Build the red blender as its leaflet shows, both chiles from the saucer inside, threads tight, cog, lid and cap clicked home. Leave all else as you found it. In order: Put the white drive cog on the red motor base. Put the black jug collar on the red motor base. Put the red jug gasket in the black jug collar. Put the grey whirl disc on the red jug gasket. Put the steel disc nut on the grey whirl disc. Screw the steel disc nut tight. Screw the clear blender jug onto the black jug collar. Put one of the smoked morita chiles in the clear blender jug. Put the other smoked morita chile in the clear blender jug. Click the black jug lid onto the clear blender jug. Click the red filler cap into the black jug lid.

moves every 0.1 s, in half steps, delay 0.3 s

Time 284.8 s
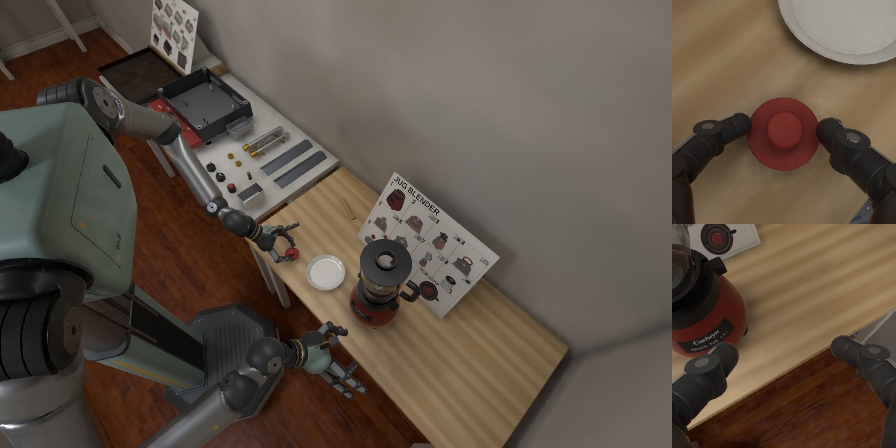C558 R505724294574564520526500404061t500460645i523603629m500539647r477602629e394690222 L456778390567574493489500401042t500531645i523399630m500471647r477398630e366686449

Lt500496500m500503500
Lt500493500m500507500
Lt500490500m500510500
Lt500489500m500501500
Lt500496499m500506498
Lt500488495i500501501m500521492r500504504
Lt500481491i500504504m500534485r500506505
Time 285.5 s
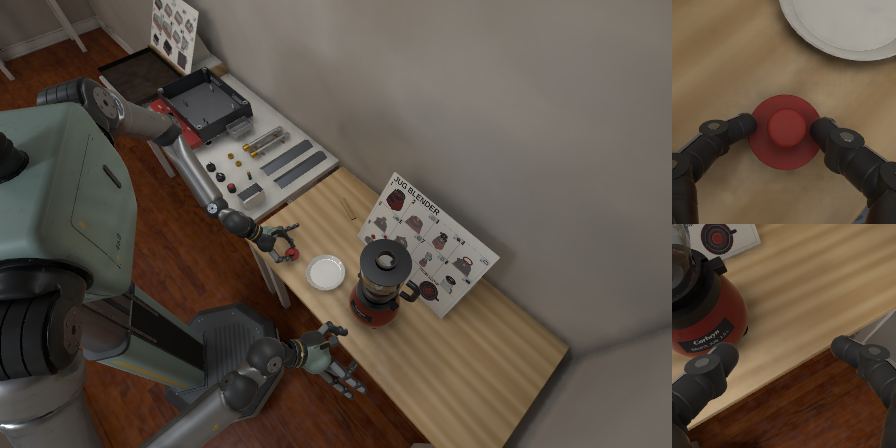C558 R505724294574564520526500404061t500460645i523603629m500539647r477602629e394690222 L456779390567574493489500401033t500526645i523399630m500475647r477398629e366686449

Lt500476489i500507506m500539481r500506505
L499484498i500507506m500540481r500506505
L500456497t500475489i500506505m500540480r500506505
L503430492500498500500i500505504m500541480r500507505
L510410484501496502500t500474488i500504503m500542479e506482522
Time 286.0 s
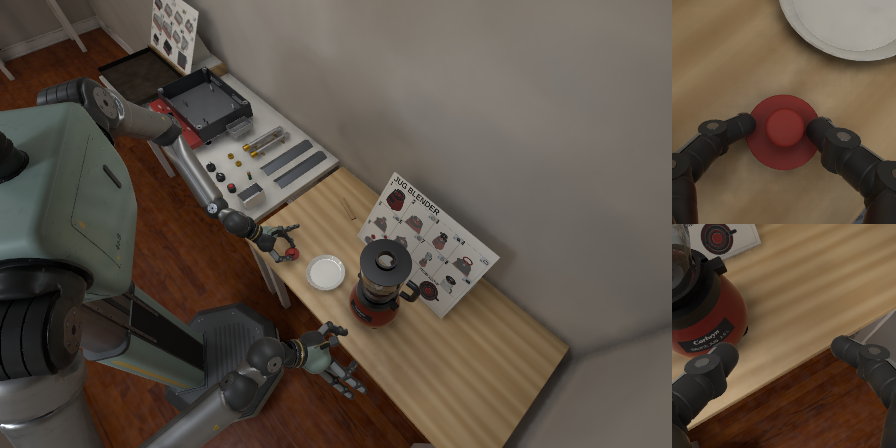C558 R505724294574564520526500404061t500460645i523603629m500539647r477602629e394690222 L456779390567574493489500401033t500524645i523402634m500474647r477403634e366686449

L517400474501494502500i500503502e515488514
L523398469500494500500r500504502e520496504
L528398462502494499500r500505503e526506493
L532404461502492499500e535514483
L537406460500492500500i500501501r500505502e544518475
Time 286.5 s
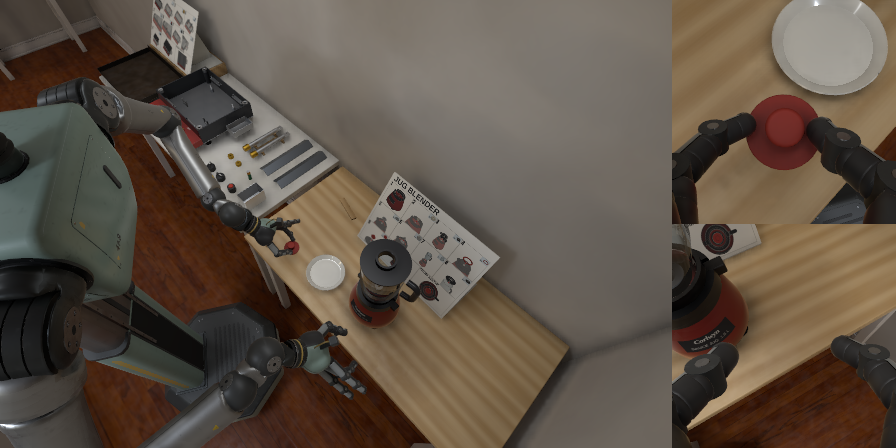C558 R505724294574564520526500404061t500460645i523603629m500539647r477602629e394690222 L458760387566575495492501400033t500524645i523410639m500474647r477411640e366682453

L543404458500492500500e555522468
L545408458503492500500
L547410456503492500500r500504502
L550414457500492500500
L555416457499492498500
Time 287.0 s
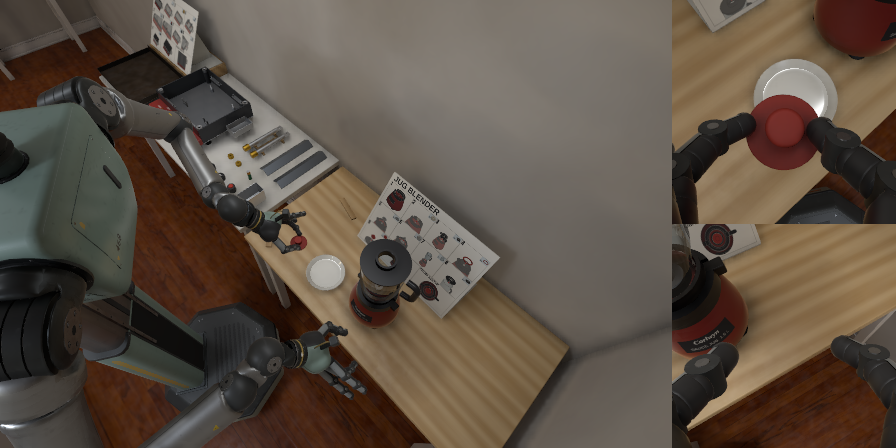C558 R505724294574564520526500404061t500460645i523603629m500539647r477602629e394690222 L468733377567575500499501400033t500524645i523411640m500474647r477418643e376686449

L558418457500492500500
L561422457500492500500
L565426456499494498500
L571426457499494498500
L575432458499494498500
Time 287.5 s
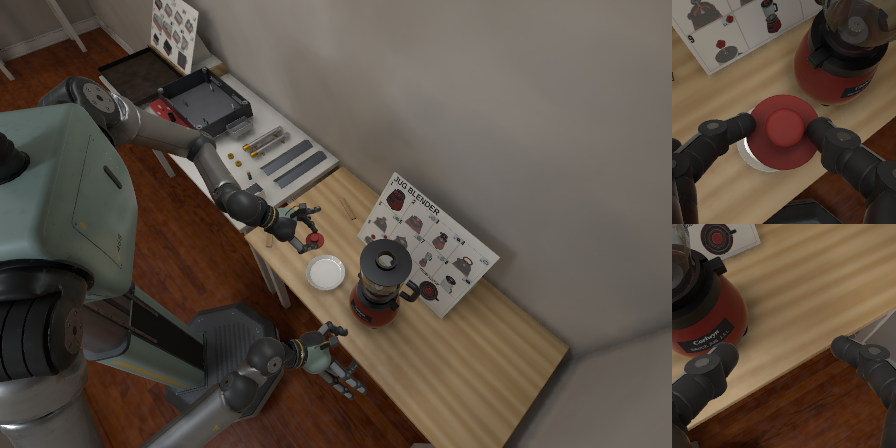C558 R505724294574564520526500404061t500460645i523603629m500539647r477602629e394690222 L483710365566575506506502400033t500524645i523413641m500474647r477422645e396691433

L578438459499494498500
L582444460
L585452463499496498500
L583468467499496498500
L580482470
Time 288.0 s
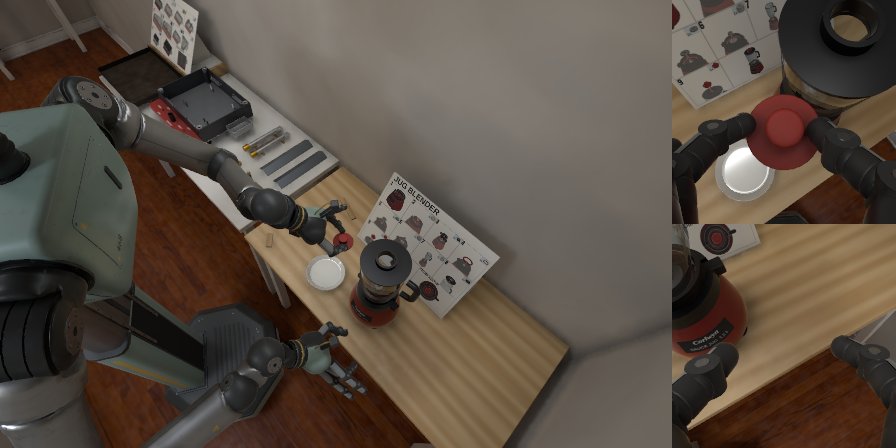C558 R505724294574564520526500404061t500460645i523603629m500539647r477602629e394690222 L503692353566575509512501401033t500524645i523413641m500474647r477422645e417688413

L564500479499498498500
L543516489
L523522496
L506512500
hold
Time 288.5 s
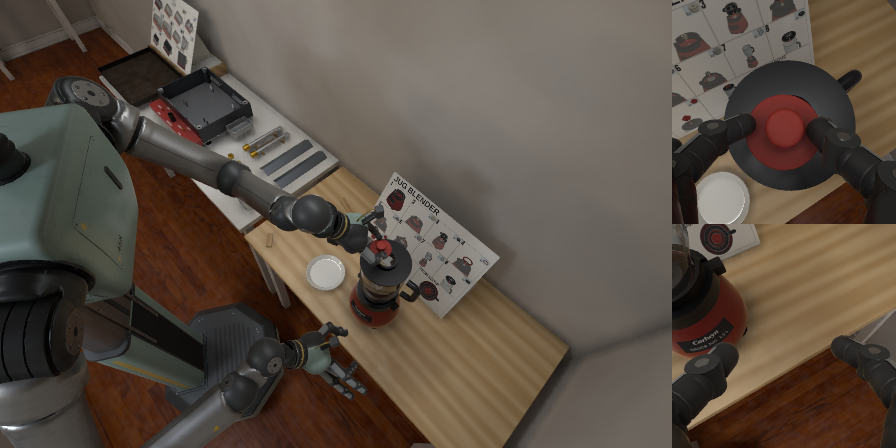C558 R505724294574564520526500404061t500460645i523603629m500539647r477602629e394690222 L525685344565575510515501401033t500524645i523413641m500474647r477422645e429681395

hold
hold
hold
hold
L497498505
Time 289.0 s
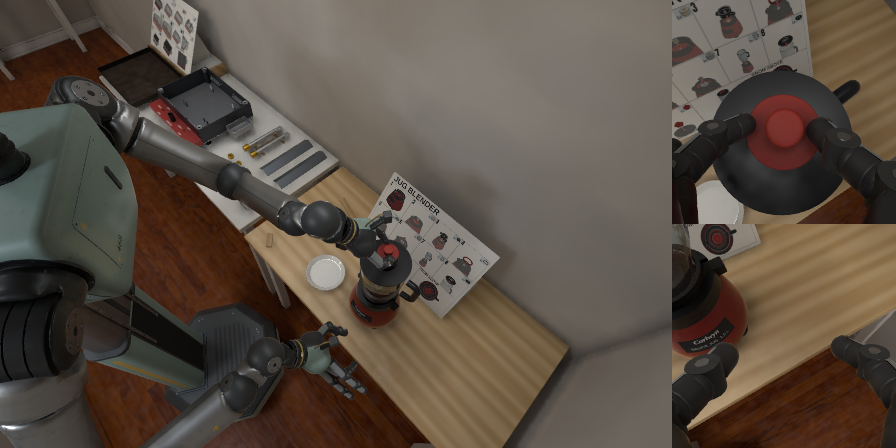C558 R505724294574564520526500404061t500460645i523603629m500539647r477602629e394690222 L528688343566575510515500401033t500524645i523413641m500474647r477422645e429681393

hold
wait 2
L497500500
L497502500
L497504500
L496506501
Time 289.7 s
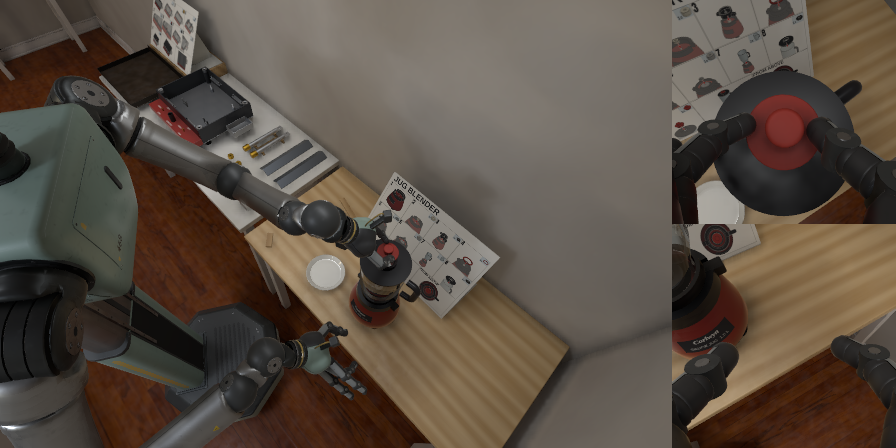C558 R505724294574564520526500404061t500460645i523603629m500539647r477602629e394690222 L528688344566575510515500401033t500524645i523413641m500474647r477422645e429681393

L496508501502500499500
L497508500
L497506500
L496508498
L496508501
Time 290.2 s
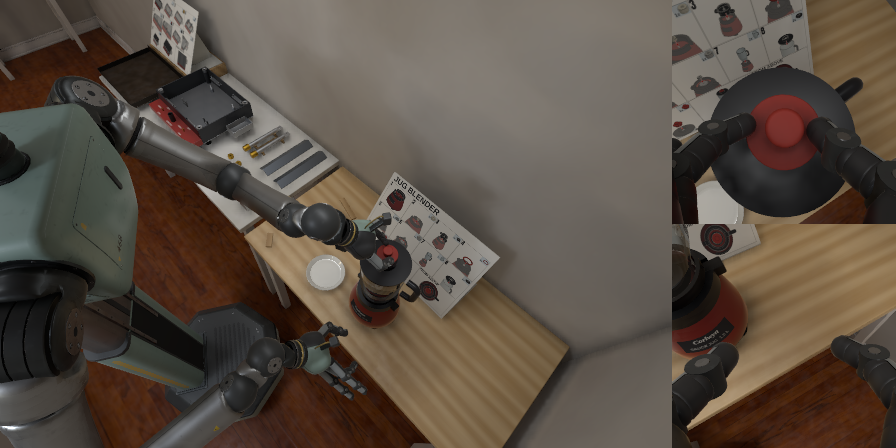C558 R505724294574564520526500404061t500460645i523603629m500539647r477602629e394690222 L528690343566574511515501401033t500524645i523413641m500474647r477422645e429681394

L497508503
L496508501
L496510501
L497508500
L494496502t500481492i500498499m500523488
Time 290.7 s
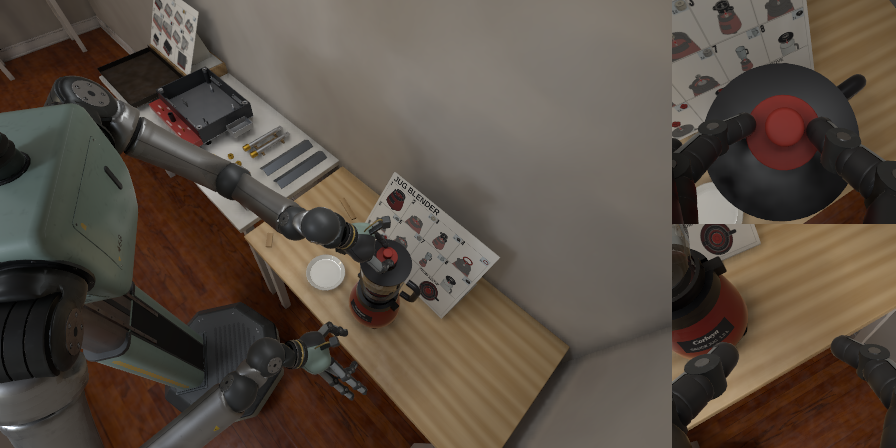C558 R505724294574564520526500404061t500460645i523603629m500539647r477602629e394690222 L528693343566574511515501401033t500524645i523413641m500474647r477422645e428682394

Lm500518491
Lt500483493
Lt500482492m500521488
Lt500482491m500522487
Lt500481491m500523487
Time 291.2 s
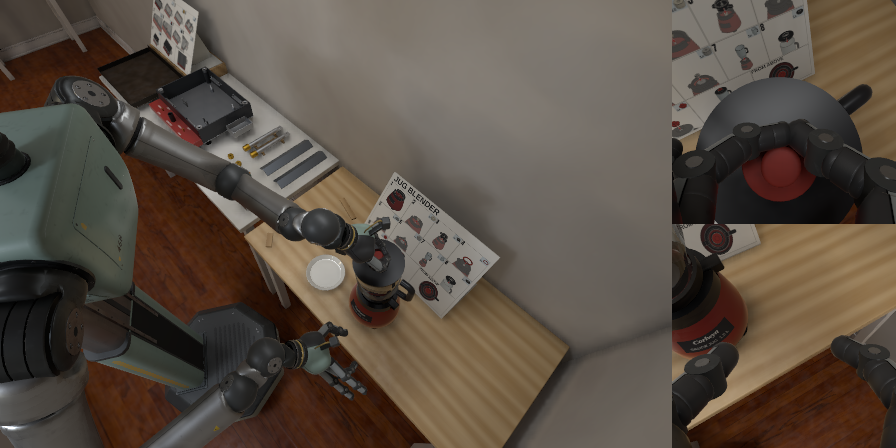C558 R505724294574564520526500404061t500460645i523603629m500539647r477602629e394690222 L528694343566574511515501401000t500510640i523412641m500498639r477422645e428682394

Lt500486494i500502501m500516492r500503501
L498498501t500510503i500487490m500485506r500478486
L504498502t500514503m500481506
L507498502t500516502m500479504r500481488
L508498503t500513501i500495495m500484502r500491493
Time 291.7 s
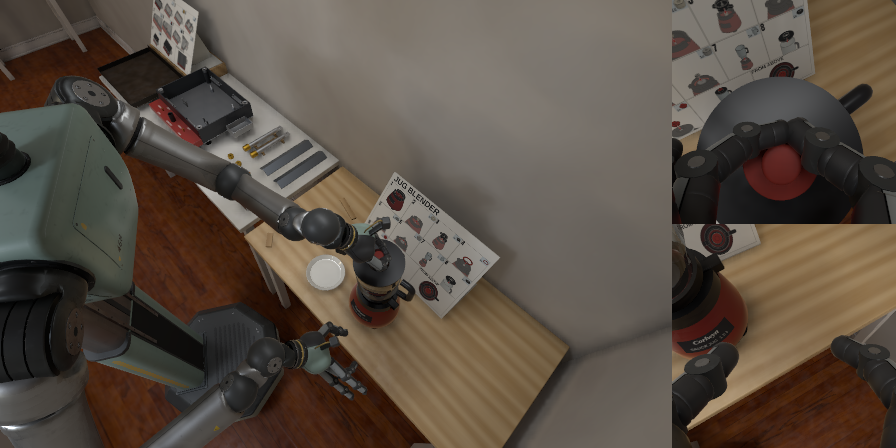C558 R505724294574564520526500404061t500460645i523603629m500539647r477602629e394690222 L528694343566574511515501401000t500509642i523412641m500497641r477423645e428682394

L507496505m500490500r500496496
L507496505t500504500i500498498m500497500
L505498503t500501500i500498498m500501500
Lr500498498
L493498501
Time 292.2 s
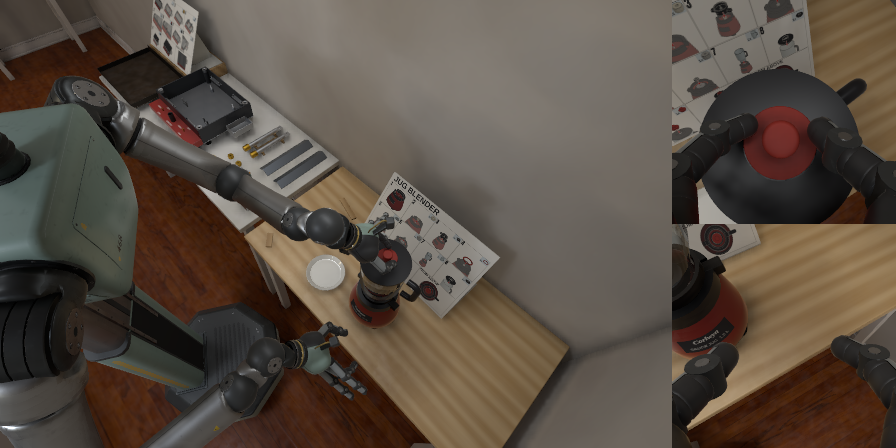C558 R505724294574564520526500404061t500460645i523603629m500539647r477602629e394690222 L531694343566574511515501401034t500526645i523400632m500474647r477400631e428681392

L486498499r500498498
L482498500i500497498r500495496
L483498502
L487498501i500496496r500494494
L492498499r500497497
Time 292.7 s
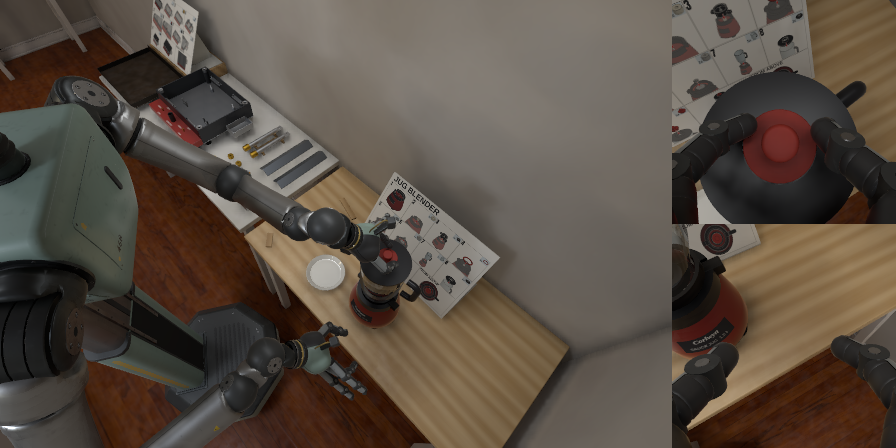C558 R505724294574564520526500404061t500460645i523603629m500539647r477602629e394690222 L531694343566574511515501401035t500527645i523402633m500475647r477403634e428681392

Lr500497497
hold
hold
L498500504t500497500m500503500r500498498
L500502506t500495499i500501501m500508498
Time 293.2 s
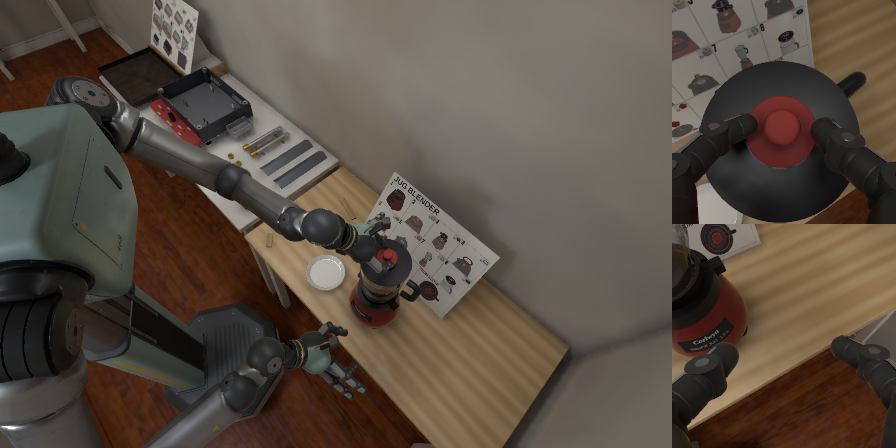C558 R505724294574564520526500404061t500460645i523603629m500539647r477602629e394690222 L528694343566574511515501401035t500527645i523398629m500475647r477400632e428682394

L500504506t500499500i500499500m500501500
L498504504t500497499i500500501m500503499
L497504503t500492498i500504504m500511497r500499499
L496504501t500499500i500501500m500502500r500497497
L496506501t500501501i500499499m500496502r500497498
L497510503t500503501m500495502
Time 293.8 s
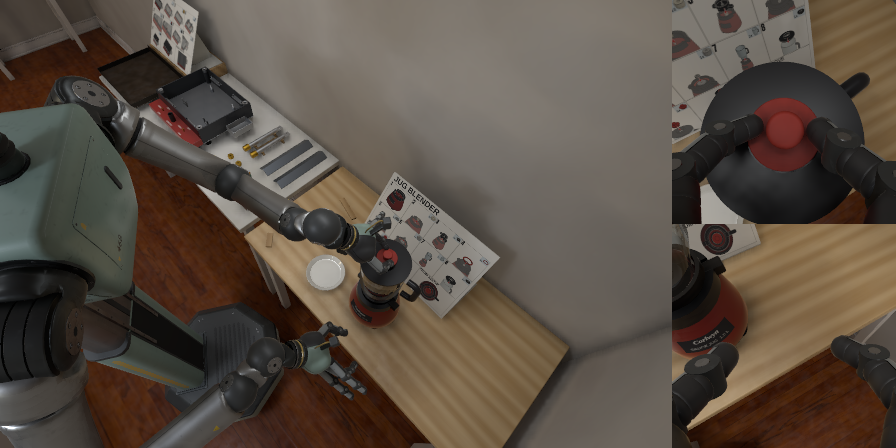C558 R505724294574564520526500404061t500460645i523603629m500539647r477602629e394690222 L529695344566574511515501401028t500524645i523397629m500479646r477401632e428682394

L497512503r500496496
L497516503m500496501r500498498
L497520503t500504502
L497522503
Lt500505502
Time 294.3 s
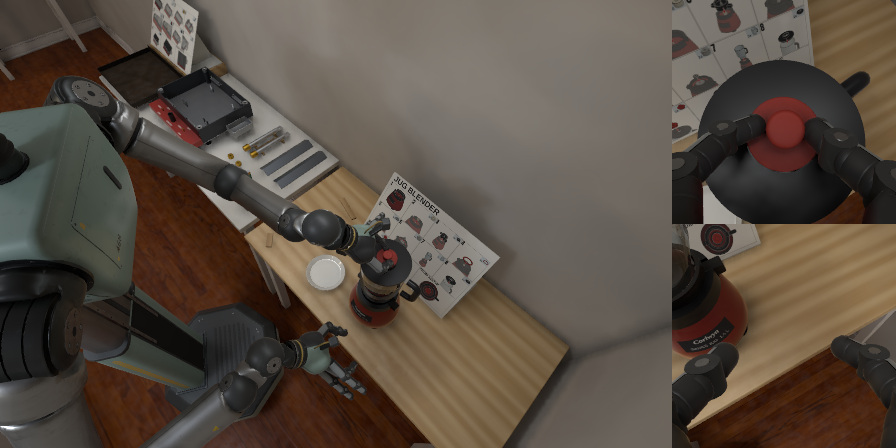C558 R505724294574564520526500404061t500460645i523603629m500539647r477602629e394690222 L529695343567574510515500401024t500522644i523397629m500480646r477399630e427683394

L498524504t500506502
Lt500507503
Lt500508503
Lm500498501
L498522504t500509503
Lt500510503
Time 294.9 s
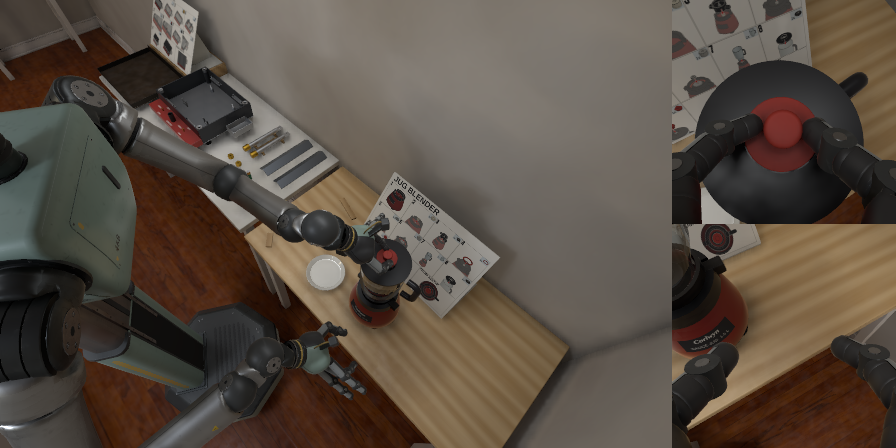C558 R505724294574564520526500404061t500460645i523603629m500539647r477602629e395690222 L529695343568573510515499401025t500521644i523397629m500478646r477398629e427683394

hold
Lt500511503
L498520504m500497500
Lt500512503
Lm500497501
Lt500512503
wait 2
L498520504t500516503m500492501
L497512505504498505500t500520502m500488501
L494490505t500521502m500487501
L487468506503500503500t500517501m500495500
